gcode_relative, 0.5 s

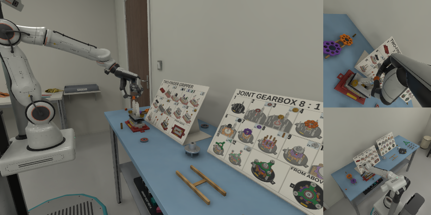R 534 -21 166, 3 -35 -94, 100 -6 5, 1, tips 24 51 154, 26 83 156, 9 64 89, -15 61 79, -31 59 72. Base. Camera 232 -1001 387, 43 86 -26, 89 -45 -1

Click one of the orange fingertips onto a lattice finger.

G91 G1 X0.5 Y-0.4 Z-6.0 A-0.3 B-0.3 C0.0 S0.6
